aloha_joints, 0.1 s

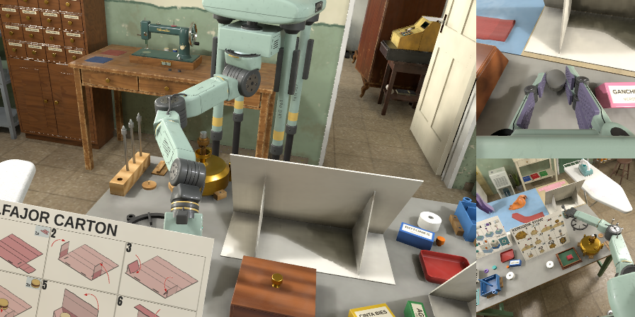R joints 21 84 -88 63 -116 43 27, 1034 197 833, 69 31 -65, 40 -92 0, 35. Torso joints 618. Base. Camera 1593 509 1485, -83 -30 -47, -38 92 7
[0.360, 1.470, -1.532, 1.095, -2.028, 0.759, 0.473, 0.29, 0.618, 0.000, 0.000, 0.000]

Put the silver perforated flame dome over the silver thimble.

[0.374, 1.489, -1.520, 1.118, -2.009, 0.778, 0.462, 0.20, 0.618, 0.000, 0.000, 0.000]
